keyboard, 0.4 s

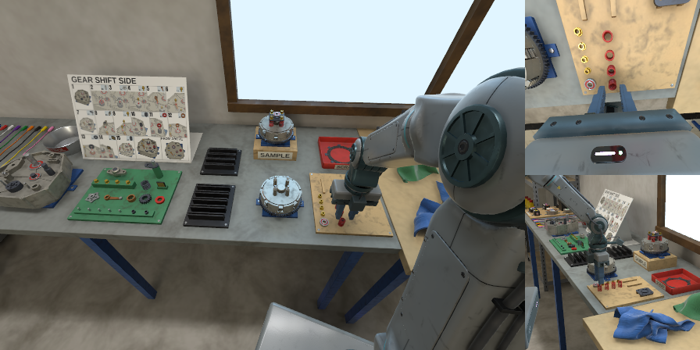R 232 556 377, 0 100 -1, 100 0 -6, 26. Base. Head 21 46. Camera 617, 0 72 69, 100 0 0

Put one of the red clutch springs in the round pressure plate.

> f18 s1
